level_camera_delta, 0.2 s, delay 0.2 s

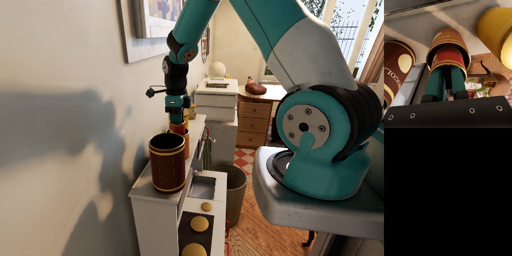R -53 279 645, -1 100 0, 18 0 98, 15. Camera 421, 0 43 90, 100 0 0

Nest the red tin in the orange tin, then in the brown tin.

R500564501500500500506
